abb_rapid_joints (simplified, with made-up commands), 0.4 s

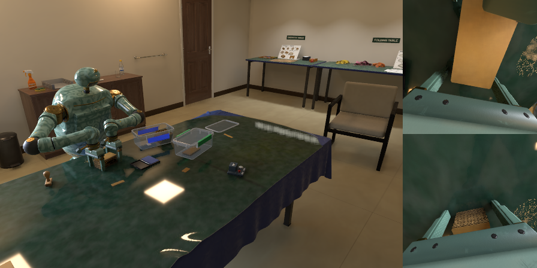R joints 85 55 -72 120 -141 116 113, 483 -242 14, 0 0 -100, -100 0 0, 96. L joints 92 -7 -80 80 113 -120 35, 484 -111 14, -1 -2 -100, -100 1 1, 96. Torso joints 148. Base. Camera 1783 -1126 800, -50 78 -38, 84 54 -1
T_ROB_R: MoveAbsJ [85.4,55.5,-72.1,120.0,-141.0,116.3,113.3], v10, fine, tool0;
T_ROB_R: g_MoveTo 96.2;
T_ROB_L: MoveAbsJ [92.1,-7.0,-80.4,80.0,112.9,-119.8,34.9], v10, fine, tool0;
T_ROB_L: g_MoveTo 96.1;
Set_torso [148.5];
Set_base [0.0,0.0,0.0];

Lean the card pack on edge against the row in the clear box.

T_ROB_R: MoveAbsJ [86.4,51.3,-73.5,119.6,-143.0,118.4,115.8], v60, fine, tool0;
T_ROB_L: MoveAbsJ [92.3,-8.8,-80.7,77.9,112.5,-119.8,34.7], v30, fine, tool0;
